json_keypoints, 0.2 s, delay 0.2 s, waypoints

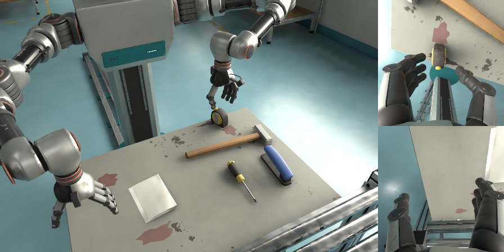R 701 -303 108, 0 -3 -100, -2 100 -3, 126, tips 0 -76 145, 23 74 146, 0 74 147, -23 74 147. L 410 249 118, 0 -1 -100, 32 -95 1, 59, tips 0 39 145, 23 -38 147, 0 -38 146, -23 -38 147. Base. Camera 1218 -192 762, -72 27 -64, 38 92 -4
{"right": {"points": [700.8, -300.1, 228.3, 701.9, -376.3, 110.3, 699.3, -230.3, 106.4], "thumb": [0.0, -75.7, 145.1], "index": [23.0, 73.6, 146.4], "middle": [0.0, 73.9, 146.6], "ring": [-23.0, 73.7, 146.6]}, "left": {"points": [410.0, 250.7, 237.6, 422.6, 211.5, 118.1, 397.6, 286.8, 117.1], "thumb": [0.0, 39.3, 144.7], "index": [23.0, -37.6, 146.6], "middle": [0.0, -37.8, 146.4], "ring": [-23.0, -37.7, 146.5]}, "base": [0.0, 0.0, 0.000]}

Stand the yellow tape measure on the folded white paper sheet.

{"right": {"points": [700.8, -301.2, 228.1, 701.9, -377.5, 110.1, 699.3, -231.4, 106.2], "thumb": [0.0, -75.1, 145.0], "index": [23.0, 73.8, 146.7], "middle": [0.0, 74.2, 146.4], "ring": [-23.0, 73.4, 146.8]}, "left": {"points": [404.6, 254.8, 238.6, 416.2, 216.3, 118.6, 393.2, 293.0, 118.5], "thumb": [0.0, 39.0, 144.8], "index": [23.0, -38.2, 146.6], "middle": [0.0, -38.1, 146.4], "ring": [-23.0, -38.0, 146.5]}}
